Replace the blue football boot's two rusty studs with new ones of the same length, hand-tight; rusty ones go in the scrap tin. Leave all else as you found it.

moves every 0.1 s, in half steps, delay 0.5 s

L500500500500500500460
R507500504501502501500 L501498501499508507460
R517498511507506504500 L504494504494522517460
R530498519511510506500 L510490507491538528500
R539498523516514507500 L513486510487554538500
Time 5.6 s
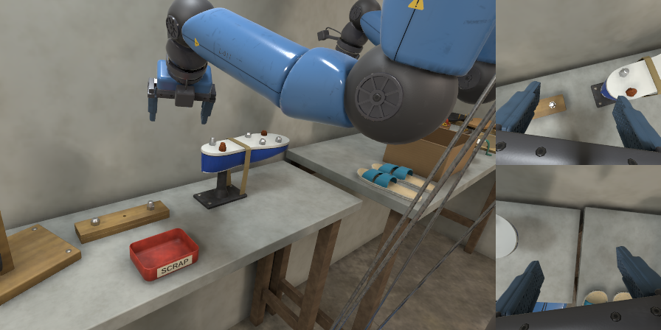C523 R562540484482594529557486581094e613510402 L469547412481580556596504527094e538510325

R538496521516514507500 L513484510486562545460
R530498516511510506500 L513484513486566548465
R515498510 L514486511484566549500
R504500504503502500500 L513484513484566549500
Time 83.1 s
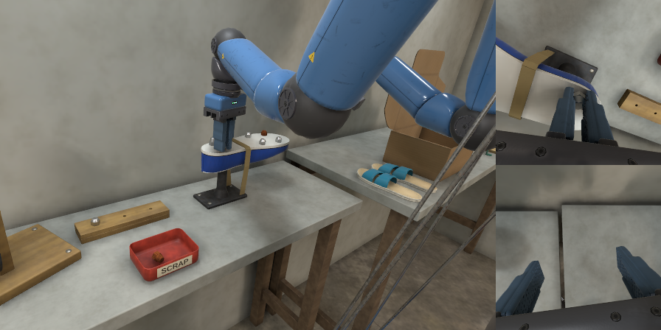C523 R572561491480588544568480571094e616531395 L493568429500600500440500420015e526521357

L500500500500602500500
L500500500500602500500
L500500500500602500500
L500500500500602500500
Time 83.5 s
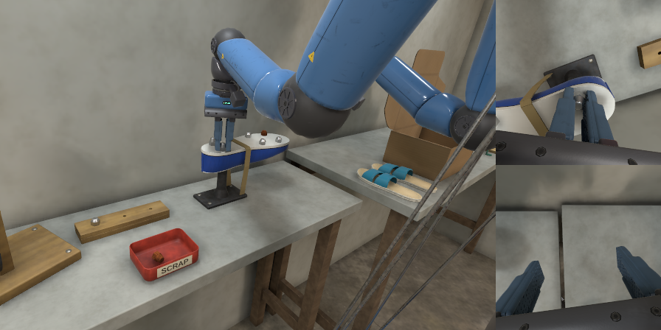C523 R572561491480588544568480571094e616531395 L493568429500600500400500495015e526521357

L500500500500600500500
L500500500500600500500
L500500500500600500500
L500500500500590500500
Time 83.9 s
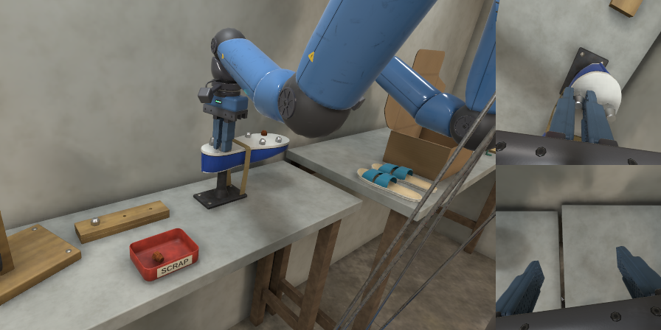C523 R572561491480588544568480571094e616531395 L493569429500600500426500567015e526521357

L500500500500576500500
L500500500500562500500
L500500500500548500500
L500500500500528500500
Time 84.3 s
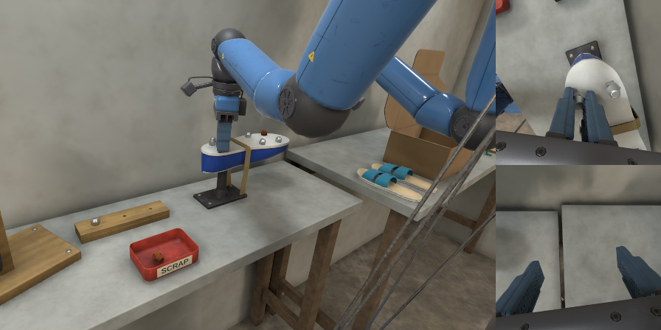C523 R572561491480588544568480571094e616531395 L493569429500600500494500600015e526521357

hold
hold
L501500499500504500518
hold
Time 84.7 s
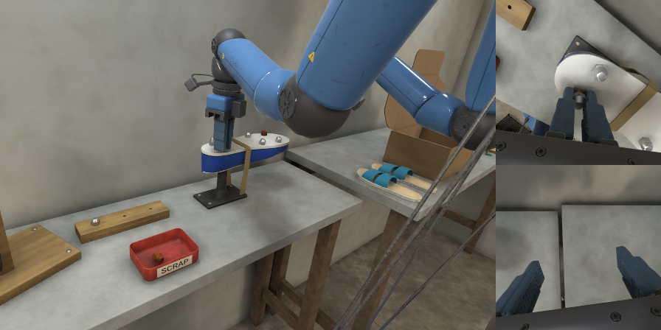C523 R572561491480588544568480571094e616531395 L492569429500600500550500587015e526521357

hold
hold
hold
hold
hold
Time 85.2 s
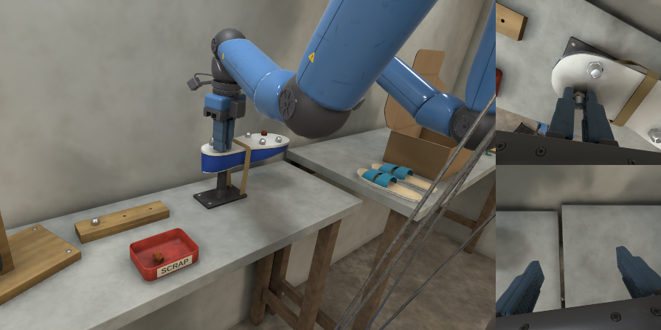C523 R572561491480588544568480571094e616531395 L492569429500600500559500581016e526521357

hold
L500480503
L503460506500496500500
L517456523500486500500
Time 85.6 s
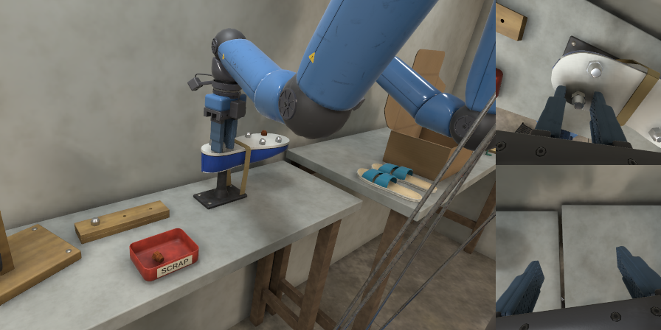C523 R572561491480588544568480571094e616531395 L493569428500600500560500580033e527521357

L531462540500476500500
L538480550500470500500
L539496554500466500500
L539502554500466500500
L539504554500466500500
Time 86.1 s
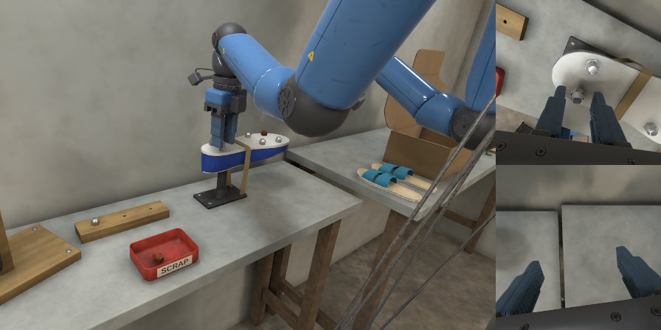C523 R572561491480588544568480571094e616531395 L493564429500600500559500581033e526520358

L539504554500466500500
L541504553500466500500
L541504553501466499500
L539504554501466499500
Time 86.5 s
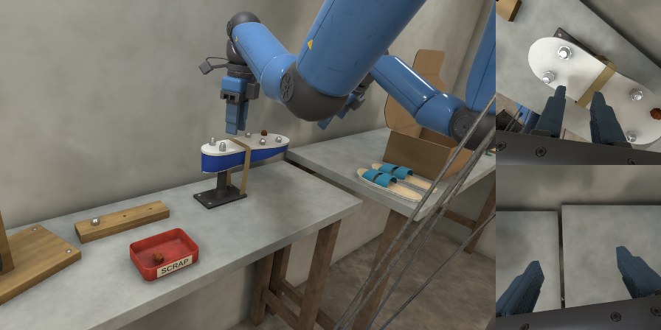C523 R572561491480588544568480571094e616531395 L500560440500600500540500592033e527516366

L538502553500468500500
L535502547500472500500
L525502534501478501500
L518500521503484500500
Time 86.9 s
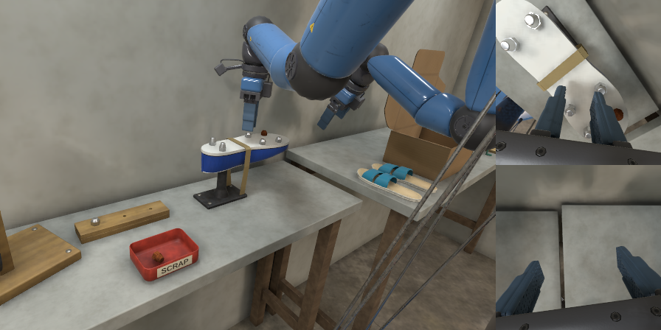C523 R572561491480588544568480571094e616531395 L509561452499600499515501599033e530510375

L508500509
hold
L500500500
hold
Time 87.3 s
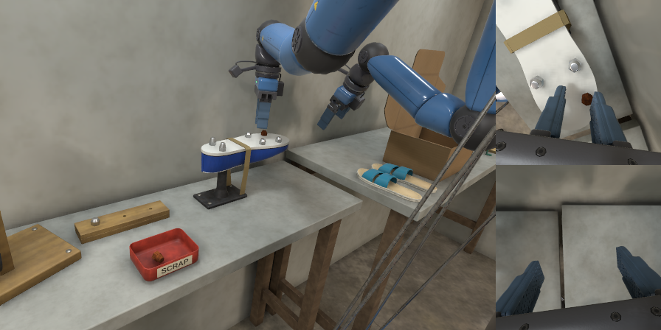C523 R572561491480588544568480571094e616531395 L517562463500600499490501600033e532501385

hold
L500514500
L500528500
L500530500
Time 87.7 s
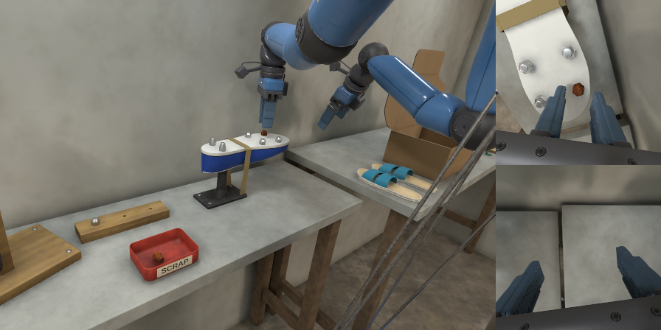C523 R572561491480588544568480571094e616531395 L520562466500600500483500599033e533498387

L500526500
L500514500
hold
hold
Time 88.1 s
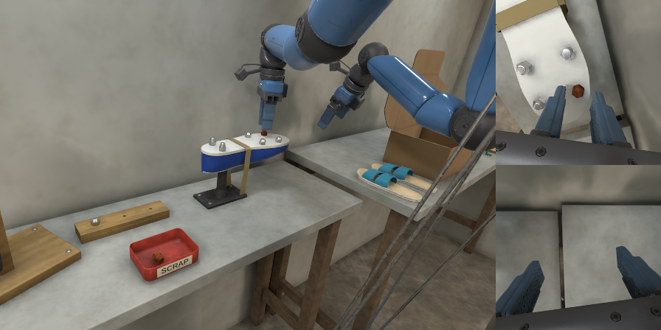C523 R572561491480588544568480571094e616531395 L520564466500600500483500599033e533498388

L501500499497500500467
hold
hold
hold
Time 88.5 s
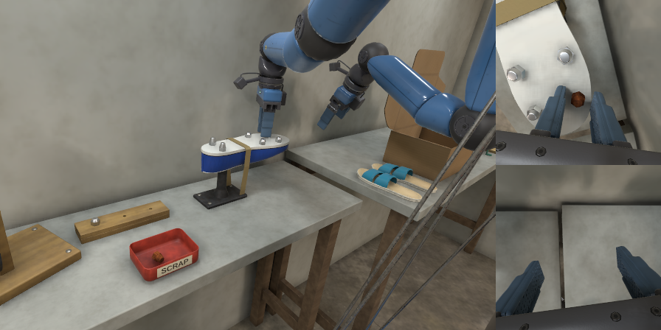C523 R572561491480588544568480571094e616531395 L520569467500600500483500599033e533497389

hold
hold
hold
hold
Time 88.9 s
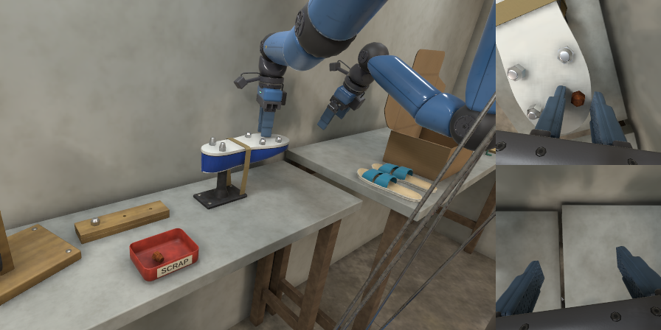C523 R572561491480588544568480571094e616531395 L520569467500600499483501599032e533496389

L500500500501474501500
L500500500501442501500
L500500500500418500500
L500500500500402500500
L500500500500396500500
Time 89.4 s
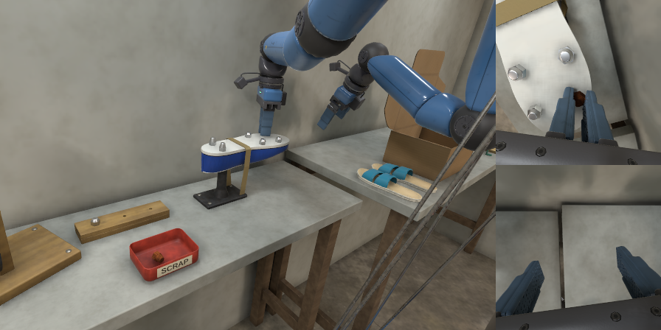C523 R572561491480588544568480571094e616531395 L520569466500600499483501599015e533496389

L500500500500394500500
L500500500500396500500
L500500500501396501500
L500500500500394500500
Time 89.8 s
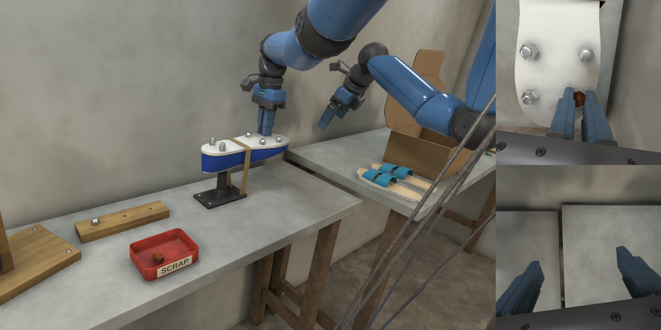C523 R572561491480588544568480571094e616531395 L520569466500600499440501580015e533496389

L500500500500394500500
L500500500500396500500
L500500500500396500500
L501500501500394500500
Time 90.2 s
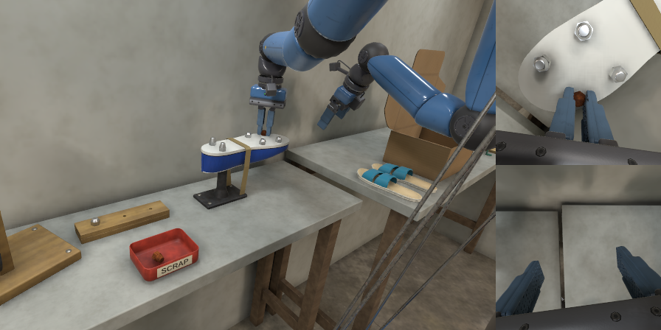C523 R572561491480588544568480571094e616531395 L520569466501600500401501512015e533496389

L501500501500394500500
L501500501500394500500
L501500501500396500500
L501500501500396500500
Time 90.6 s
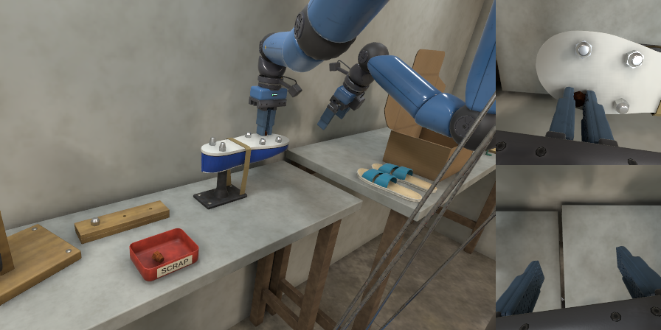C523 R572561491480588544568480571094e616531395 L520569466501600500423501436015e533497389

L501500501500396500500
L501500501500396500500
L501500501500394500500
L501500501500394500500
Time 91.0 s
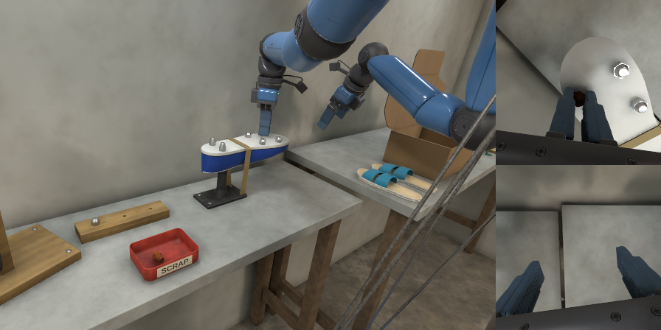C523 R572561491480588544568480571094e616531395 L520569466500600500493500400015e533497389

L501500501500404500511
L501500501500440500500
hold
hold
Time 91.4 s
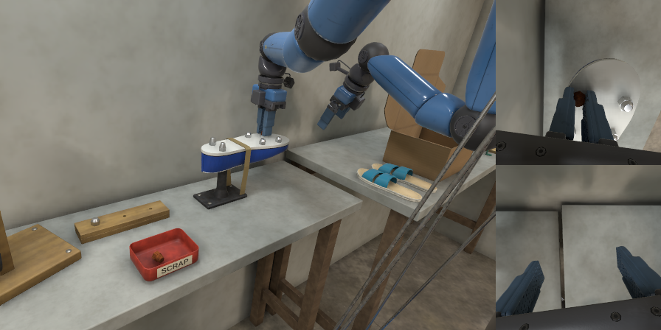C523 R572561491480588544568480571094e616531395 L520569466500600500567500426015e533497388

L500500503500500500500
hold
hold
hold
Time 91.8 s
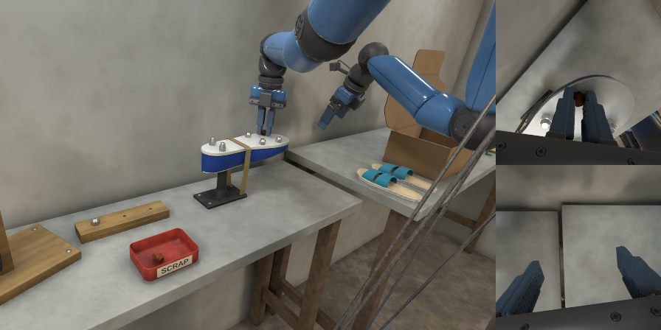C523 R572561491480588544568480571094e616531395 L520569466500600500596500474015e533497388

L500498500500508500500
L501498499500548500500
L501498499500588500500
L501500499500606500500
